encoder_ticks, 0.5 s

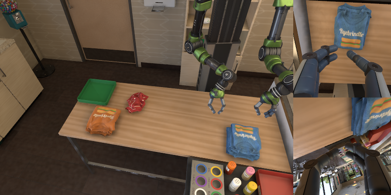R joints -33 -13 101 -42 -92 -19, 461 -126 180, 68 0 -74, 30 91 27, 14, tips 0 -16 146, 12 15 147, -12 15 147. L joints -5 10 95 41 -100 88, 541 105 254, 14 -2 -99, -23 -97 -1, 20, tips 0 19 146, 12 -18 147, -12 -18 147. Torso joints 843. Base. Camera 1272 -495 1190, -68 -7 -73, -3 100 -6
1676,1905,3198,1568,1006,1830,14,0,-16,146,12,15,147,-12,15,147,1986,2167,3126,2512,907,3053,20,0,19,146,12,-18,147,-12,-18,147,843,0,0,2048

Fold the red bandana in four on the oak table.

1748,1920,3215,1744,975,1971,18,0,-19,146,12,17,147,-12,17,147,1972,2120,3159,2510,942,3100,20,0,19,146,12,-18,147,-12,-18,147,843,0,0,2048
